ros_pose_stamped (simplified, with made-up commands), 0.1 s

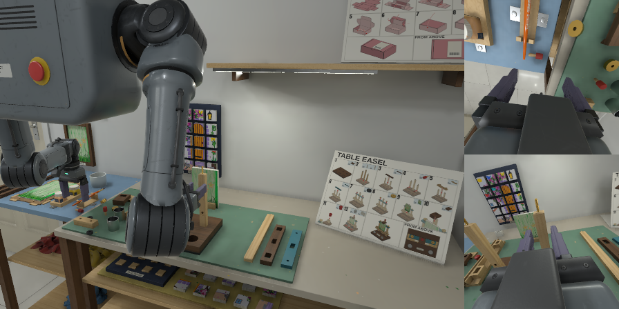R 357 -125 201, 100 0 0, 0 -100 1, 37. L 386 449 68, 0 0 -100, 0 -100 0, 94. Base. Camera -499 -561 605, 90 33 -29, 34 -94 0
right_pose: {position: {x: 0.3575, y: -0.1254, z: 0.2014}, orientation: {x: 0.708, y: 0.002, z: 0.706, w: 0.003}}
right_gripper: {position: 0.0371}
left_pose: {position: {x: 0.3859, y: 0.4490, z: 0.0682}, orientation: {x: 1.000, y: 0.000, z: 0.000, w: 0.000}}
left_gripper: {position: 0.0940}
base: {forward: 0.0000, left: 0.0000, turn_left: 0.000}

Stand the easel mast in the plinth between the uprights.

right_pose: {position: {x: 0.3576, y: -0.1254, z: 0.2014}, orientation: {x: 0.708, y: 0.002, z: 0.706, w: 0.003}}
base: {forward: -0.0054, left: 0.0028, turn_left: 0.000}
